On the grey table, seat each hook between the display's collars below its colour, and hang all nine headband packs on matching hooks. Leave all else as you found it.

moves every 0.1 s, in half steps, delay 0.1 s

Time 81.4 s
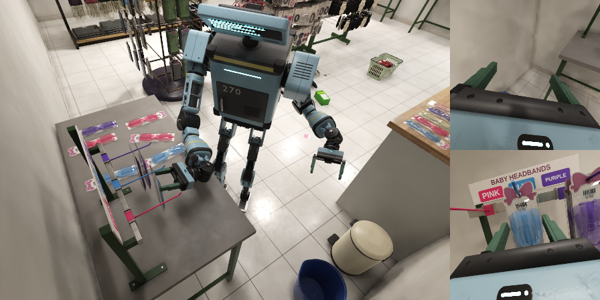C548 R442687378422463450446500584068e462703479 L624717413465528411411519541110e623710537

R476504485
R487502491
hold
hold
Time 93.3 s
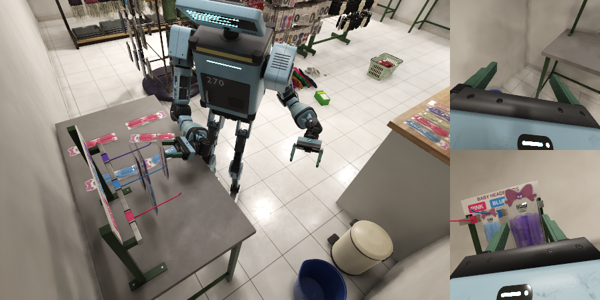C548 R442687418424457452446501584069e448716513 L603717430464528411411519542110e602709554

hold
R498504499
R499506497502500501500
hold
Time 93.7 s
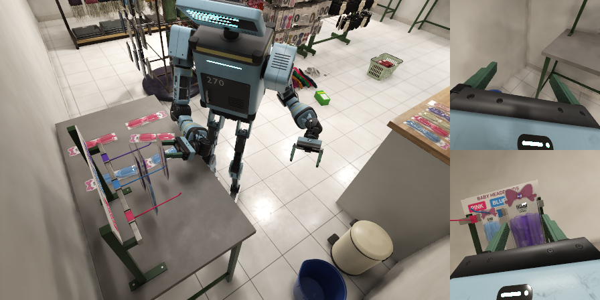C548 R441688418424457451446500584069e448716513 L603717430464528411411519542110e602710554

hold
hold
R491492487499502497500
R482486476
R477486476
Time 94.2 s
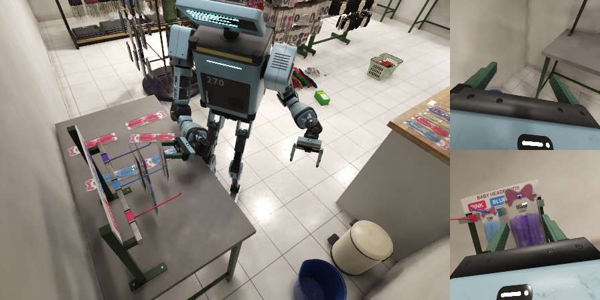C548 R441687417424458452446500584069e448715512 L603717430464528411411519542110e602710554

R476490482
R480494487
R485498490
R488504492
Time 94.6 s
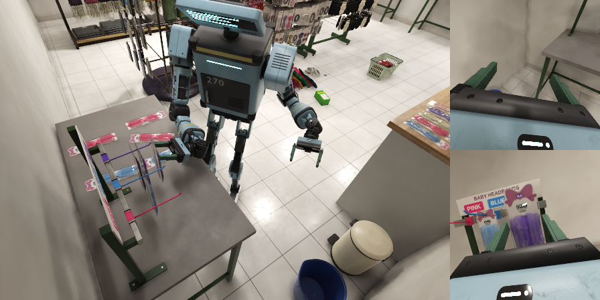C548 R436685413423458452447501585069e446713509 L603717430464528411411519542110e602709554

R490506494
R492506495
R492506495
R490506494
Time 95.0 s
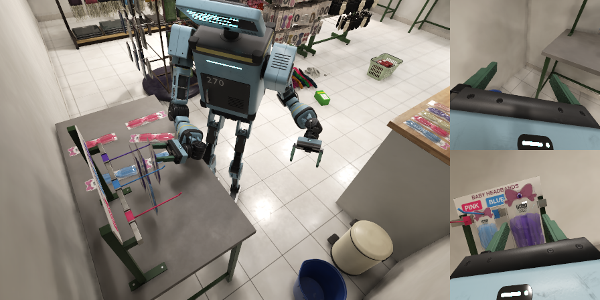C548 R434686411423458452447501585069e445713508 L603717430464528411411519542110e602710554

R485504490
R478502486
R476502485
R483502489
